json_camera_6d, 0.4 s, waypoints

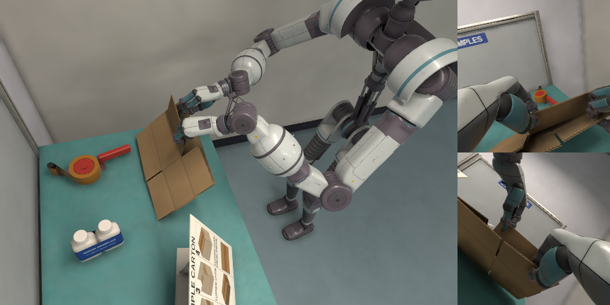R -173 -156 1294, -77 55 34, -47 -13 -87, 0, tips 21 48 153, 25 66 154, 7 65 153. L -159 -55 1180, -47 33 82, 86 -1 50, 0, tips 22 -50 153, 31 -67 154, 6 -68 155. Base. Camera 1137, 11 -60 -79
{"right": {"position": [-0.173, -0.156, 1.294], "rotation": [0.435, 0.826, -0.358, -0.474, -0.128, -0.871], "gripper": 0.000, "thumb": [0.021, 0.048, 0.153], "index": [0.025, 0.066, 0.154], "middle": [0.007, 0.065, 0.153]}, "left": {"position": [-0.159, -0.055, 1.180], "rotation": [-0.180, -0.943, 0.281, 0.864, -0.015, 0.503], "gripper": 0.000, "thumb": [0.022, -0.050, 0.153], "index": [0.031, -0.067, 0.154], "middle": [0.006, -0.068, 0.155]}, "base": [0.000, 0.000, 0.000]}

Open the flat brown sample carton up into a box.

{"right": {"position": [-0.185, -0.171, 1.256], "rotation": [0.615, 0.771, -0.167, -0.452, 0.171, -0.875], "gripper": 0.000, "thumb": [0.026, 0.078, 0.139], "index": [0.029, 0.045, 0.145], "middle": [0.007, 0.057, 0.149]}, "left": {"position": [-0.173, -0.062, 1.142], "rotation": [-0.182, -0.943, 0.279, 0.867, -0.020, 0.497], "gripper": 0.000, "thumb": [0.026, -0.080, 0.139], "index": [0.029, -0.047, 0.144], "middle": [0.007, -0.057, 0.150]}, "base": [0.001, 0.000, 0.000]}
